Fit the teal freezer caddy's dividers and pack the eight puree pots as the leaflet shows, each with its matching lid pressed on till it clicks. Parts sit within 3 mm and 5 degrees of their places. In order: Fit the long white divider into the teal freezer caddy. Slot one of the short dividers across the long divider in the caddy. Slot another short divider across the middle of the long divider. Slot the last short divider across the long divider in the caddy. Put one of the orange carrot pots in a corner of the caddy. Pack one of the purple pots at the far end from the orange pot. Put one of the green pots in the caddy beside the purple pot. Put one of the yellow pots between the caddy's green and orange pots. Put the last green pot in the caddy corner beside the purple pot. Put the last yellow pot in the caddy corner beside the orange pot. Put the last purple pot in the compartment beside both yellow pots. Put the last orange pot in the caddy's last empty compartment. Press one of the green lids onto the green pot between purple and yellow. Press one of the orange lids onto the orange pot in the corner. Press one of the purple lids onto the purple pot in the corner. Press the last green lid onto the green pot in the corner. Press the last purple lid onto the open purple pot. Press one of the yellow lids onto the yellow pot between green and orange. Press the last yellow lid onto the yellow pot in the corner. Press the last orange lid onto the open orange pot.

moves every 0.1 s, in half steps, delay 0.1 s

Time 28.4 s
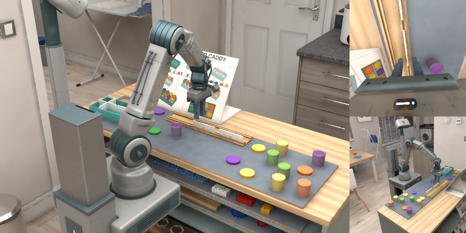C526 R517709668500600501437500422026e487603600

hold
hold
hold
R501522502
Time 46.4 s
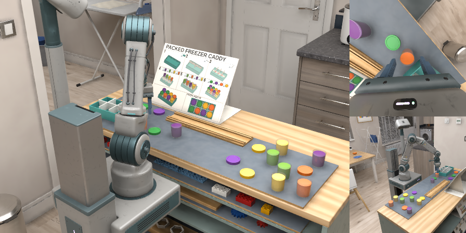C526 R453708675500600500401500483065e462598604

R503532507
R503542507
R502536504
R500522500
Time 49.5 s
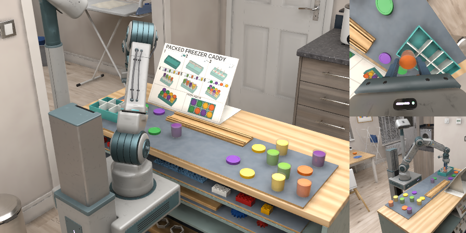C526 R445701702500600500401500483047e463608624

R501542497
R500536500
R502528499
R500518500
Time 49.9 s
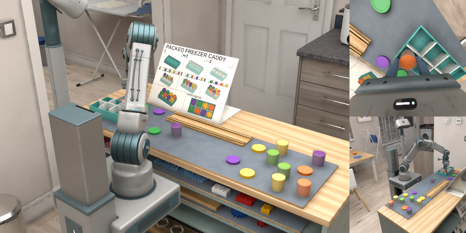C526 R445709702500600500401500483047e464610626

R500510500
R500504500500500500518
R502502499
hold
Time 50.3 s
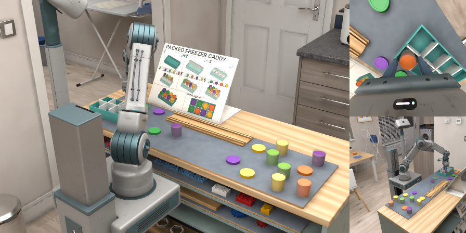C526 R445711702500600500401500483065e464610627

hold
hold
hold
R500476500
R505454496
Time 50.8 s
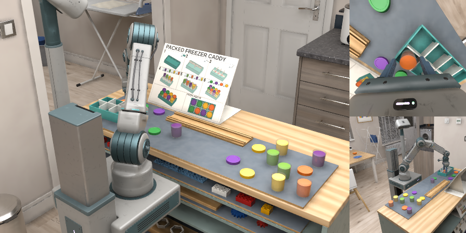C526 R445710702500600500401500483065e464610626

R527450473
R553468448
R575490427
R581504420
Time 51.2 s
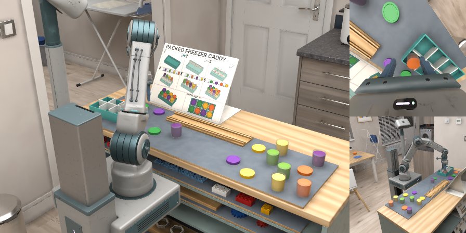C526 R455702693500600500401500483065e466603615

R582512420
R582512420
R584512419
R584512419
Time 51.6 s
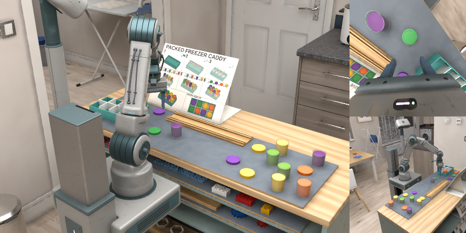C526 R472705677500600500401500483065e467598603

R582512420501500502500
R578512424
R564510437
R547508453
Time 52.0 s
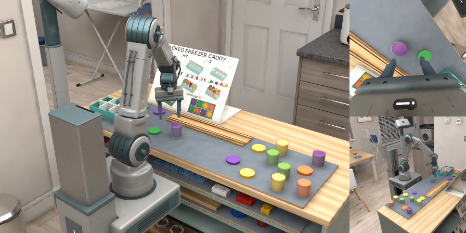C526 R487707661500600501401500483065e467595593

R524504476
hold
hold
hold
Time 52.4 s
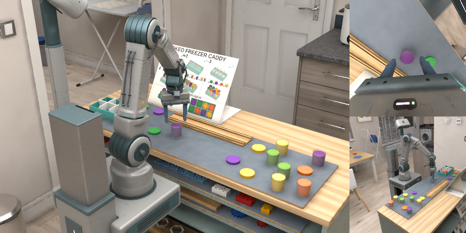C526 R490708658500600501402500483065e467595592

hold
R503516503
R505532506
R504540505498500501500
R501536502
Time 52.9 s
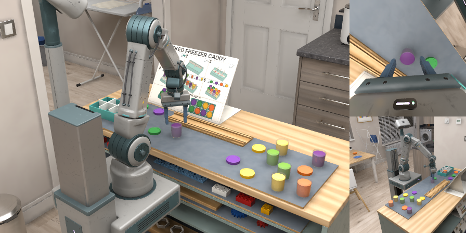C526 R491712659500600500401500483065e470597596

R498522501
hold
R500500500
R502500499500500500469
